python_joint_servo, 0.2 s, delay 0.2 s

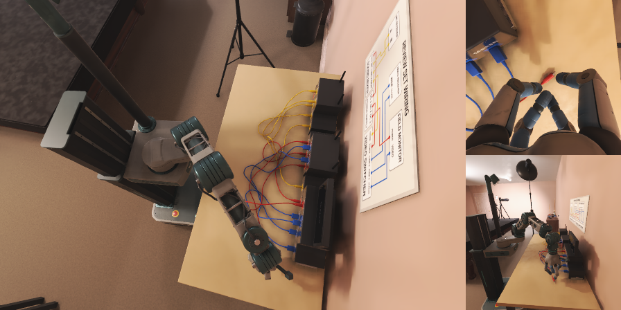R joints -14 66 52 65 0 63 115, 530 -351 61, 0 0 -100, -97 -23 0, 13, tips 0 -16 157, 45 0 157, 0 16 158, 8 0 143. Torso joints 574. Base. Camera 506 -336 1064, -13 36 -92, 99 11 -10
arm.servo_j([-0.246, 1.149, 0.902, 1.139, -0.003, 1.102, 2.010])
arm.gripper.move(0.013)
arm.move_thumb(0.000, -0.016, 0.157)
arm.move_index(0.045, 0.000, 0.157)
arm.move_middle(0.000, 0.016, 0.158)
arm.move_ring(0.008, 0.000, 0.143)
torso.move(0.574)
base.move(0.000, 0.000, 0.000)

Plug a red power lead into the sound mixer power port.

arm.servo_j([-0.261, 1.163, 0.947, 1.166, -0.009, 1.032, 2.035])
arm.move_index(0.045, 0.000, 0.158)
arm.move_ring(0.007, 0.000, 0.143)
